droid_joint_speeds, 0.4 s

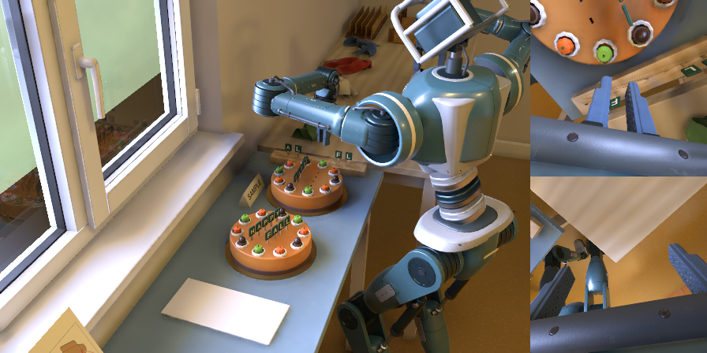R joints 119 75 -93 121 -70 107 -131, 338 -319 304, 0 0 -100, 0 -100 0, 110. L joints 95 24 -100 101 -87 81 -20, 427 52 137, 0 0 -100, 99 -12 0, 18. Torso joints 374. Base. Camera -860 1300 1070, 67 -53 -51, -62 -78 -1

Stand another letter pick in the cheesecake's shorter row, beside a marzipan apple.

[0.00, 0.00, 0.00, 0.00, 0.00, 0.00, 0.00, 0.00, -0.05, -0.30, 0.01, -0.20, 0.00, -0.01, -1.06, 0.84, 0.000, 0.000, 0.000, 0.000]
